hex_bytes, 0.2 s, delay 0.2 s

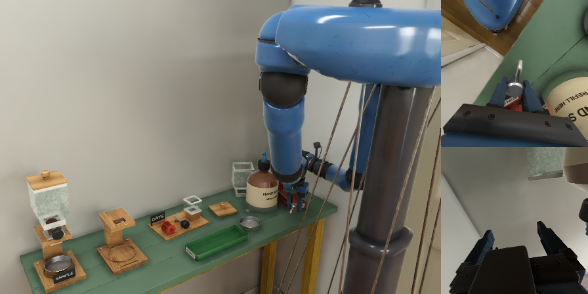R 318 623 1632, -74 -13 66, -66 0 -75, 94. L 333 787 1417, 6 99 12, -89 0 46, 32. Base. Camera 841, 1 35 94, 100 -3 0

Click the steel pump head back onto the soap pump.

80080080080080080000E7B483C5E27D580A640CDF800800800
